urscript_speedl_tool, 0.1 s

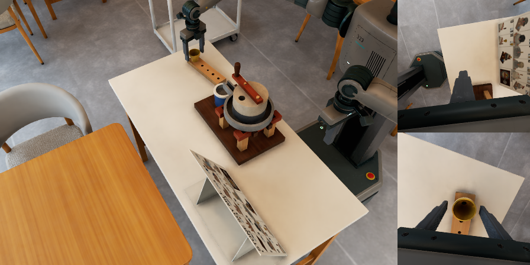R -69 1197 1381, 0 100 0, 77 0 64, 86. L 381 921 637, 0 100 0, -87 0 -50, 0. Base. Camera 1258, -3 81 59, 100 4 0

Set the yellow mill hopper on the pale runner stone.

speedl(in_tool([0.000, 0.000, 0.000, 0.00, 0.00, 0.00]), a=5) # right
rq_move(163) # right
speedl(in_tool([0.000, 0.000, 0.000, 0.00, 0.00, 0.00]), a=5) # left
rq_move(255) # left
set_base([0.000, 0.000, 0.00])
